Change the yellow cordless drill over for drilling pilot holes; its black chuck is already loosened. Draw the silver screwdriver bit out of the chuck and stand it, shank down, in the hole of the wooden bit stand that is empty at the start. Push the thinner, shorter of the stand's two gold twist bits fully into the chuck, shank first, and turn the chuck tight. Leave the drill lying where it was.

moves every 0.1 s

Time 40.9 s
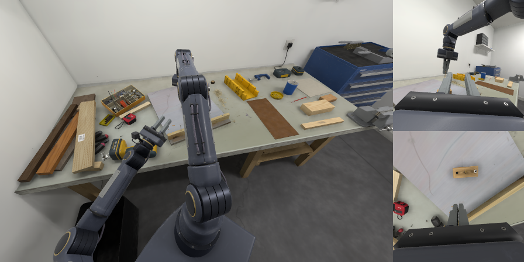C549 R477633430491600498598509480002e496570353 L463624376552474581584501446030e403652257

R498491467482507506500
R498490467482507506500
R498489467482507505500
R498489467481506505500
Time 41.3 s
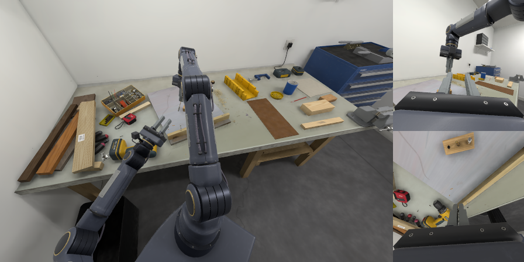C549 R476630417482595475594510468002e498570353 L463624376552474581584501446030e402652257

R498489467482506505500
R497488468482507506500
R497487468482507506500
R498488469482507505500
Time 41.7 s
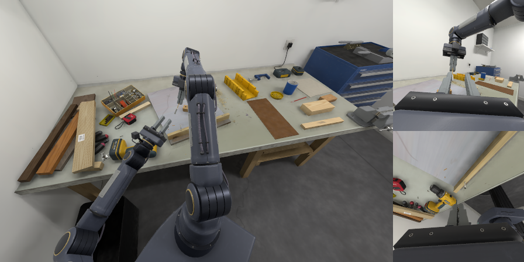C549 R475625404472584454590507457002e502570353 L463624376552474581584501446030e402652258

R497489469483507505500
R495490469484506505500e513494496
R492494471487505504500e512493495
R489500473490503503500
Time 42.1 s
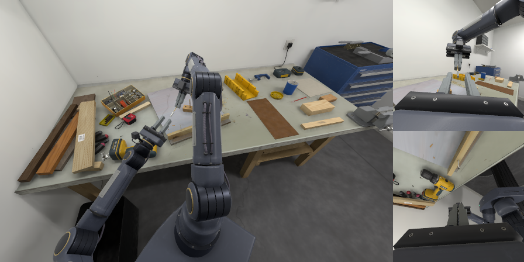C549 R473622392462570440586502448002e506566351 L463624376552474581584501446030e402652257

R488503477493502502500
R489503480495502502500
R493501488
hold
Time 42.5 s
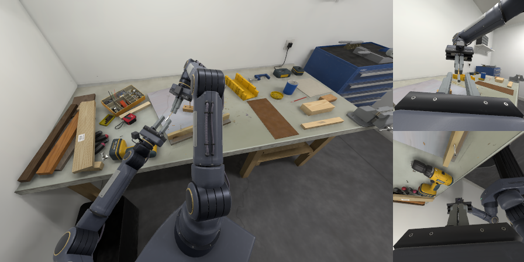C549 R469623385459565436584500446002e507563348 L463624376552474581584501446030e402652258

R500499499500500500500
hold
hold
hold
L500500498500500500470
